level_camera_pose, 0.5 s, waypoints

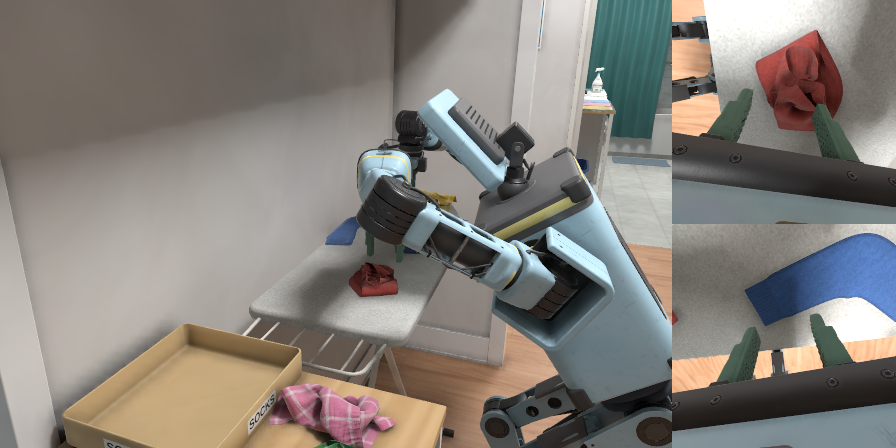R 207 435 1502, 0 100 0, 30 0 96, 55. L 114 491 1207, 0 100 0, -87 0 50, 66. Base. Camera 1466, 0 33 95, 100 1 0
R552609625500600500530500596055 L528623552500600500413500550066 B500500500

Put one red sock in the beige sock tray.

L532629559499600501406499534066
